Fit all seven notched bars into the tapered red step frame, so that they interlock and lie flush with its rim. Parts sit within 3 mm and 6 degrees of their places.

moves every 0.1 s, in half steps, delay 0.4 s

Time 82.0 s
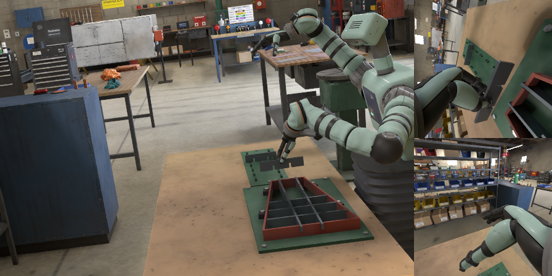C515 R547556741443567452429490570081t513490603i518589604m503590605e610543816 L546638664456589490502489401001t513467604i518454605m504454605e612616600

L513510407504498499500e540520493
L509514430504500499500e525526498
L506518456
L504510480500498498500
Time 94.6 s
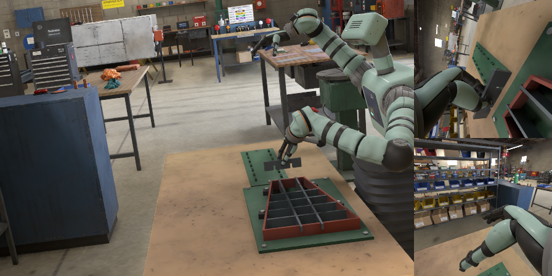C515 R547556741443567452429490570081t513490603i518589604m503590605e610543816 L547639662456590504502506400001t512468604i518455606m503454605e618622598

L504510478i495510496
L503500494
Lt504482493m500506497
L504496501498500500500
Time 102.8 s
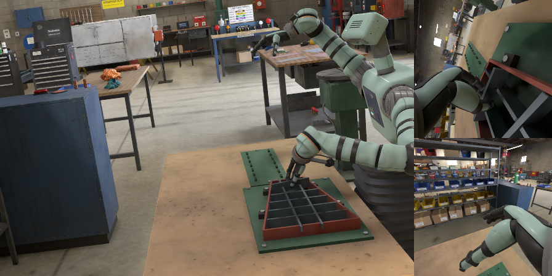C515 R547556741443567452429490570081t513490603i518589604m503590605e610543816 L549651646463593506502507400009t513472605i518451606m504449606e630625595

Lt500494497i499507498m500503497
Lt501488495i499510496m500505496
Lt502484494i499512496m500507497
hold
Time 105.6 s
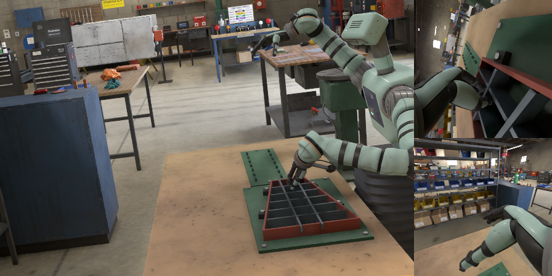C515 R547556741443567452429490570081t513490603i518589604m503590605e610543816 L549655646459591505500506400001t513468604i517454605m503454605e631628595

Lt500501500m500499500
Lt500502500i500498500m500498500
Lt500502500i500498500m500497500
Lt500506500i500493500m500494500
Lt500504500i500494500
Li500496500
Lt500501500
L504494501t500502500i500499500
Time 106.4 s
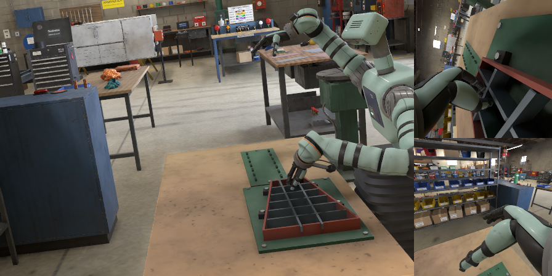C515 R547556741443567452429490570081t513490603i518589604m503590605e610543816 L549655646459591505500505400006t512470605i518452606m503451605e631628595

L504478501
L504460503t500502500i500498500m500498500
L506436503t500505500i500495500m500495500
L514420503t500502500i500498500m500498500
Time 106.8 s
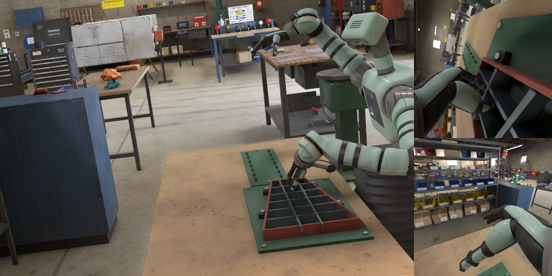C515 R547556741443567452429490570081t513490603i518589604m503590605e610543816 L549655646459591505500506400015t512474604i518446606m503446606e631628595

L536416503t500507500i500494500m500494500
L558422503t500502500i500499500m500498500e533464486
L575434502t501507500i500494500m500493500
L583444501t501501500i500499500m500499500
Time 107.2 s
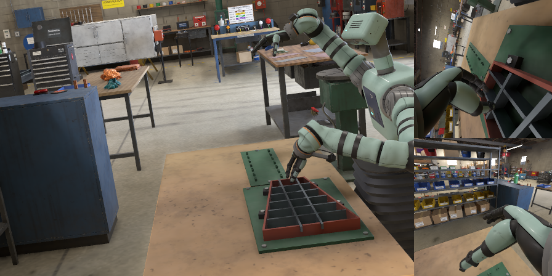C515 R547556741443567452429490570081t513490603i518589604m503590605e610543816 L550644646459591505500505400022t512478605i518443606m503443606e631623594

L585450503t500506500i500494500m500494500
L579454502t500501500i500499500m500499500
L560464503t500507500i500494500m500494500
L542476502t500509500i500491500m500491500
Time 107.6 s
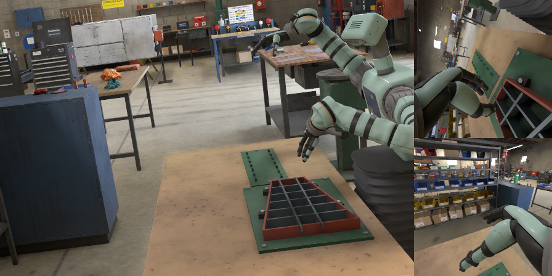C515 R547556741443567452429490570081t513490603i518589604m503590605e610543816 L563629646458591505500505400032t513483605i518439606m503438606e638614591

L522486502
hold
hold
hold
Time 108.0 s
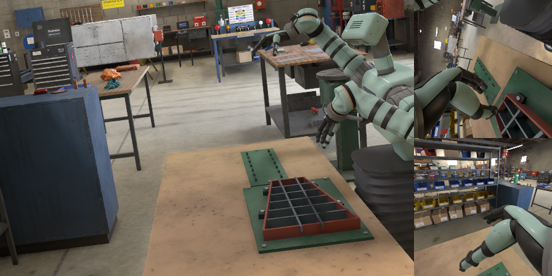C515 R547556741443567452429490570081t513490603i518589604m503590605e610543816 L578620647458591505500505400041t513487605i518434606m503434606e648615590

Lt500501500
hold
hold
hold
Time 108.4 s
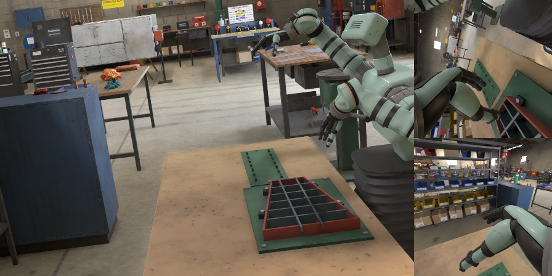C515 R547556741443567452429490570081t513490603i518589604m503590605e610543816 L579620647459591505500505400054t512494605i518427606m503427606e649615590

hold
hold
hold
hold
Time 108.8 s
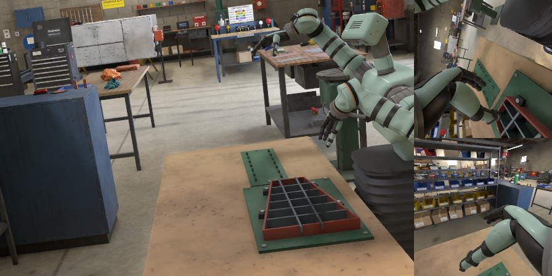C515 R547556741443567452429490570081t513490603i518589604m503590605e610543816 L579620647459591505500505400055t512495605i518427606m503427606e649615590

hold
hold
hold
hold
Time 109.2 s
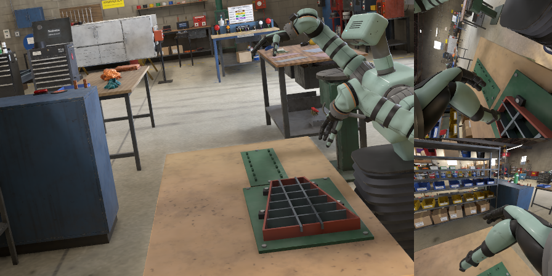C515 R547556741443567452429490570081t513490603i518589604m503590605e610543816 L579620647459591505500505400055t512495605i518427606m503427606e649615590

done
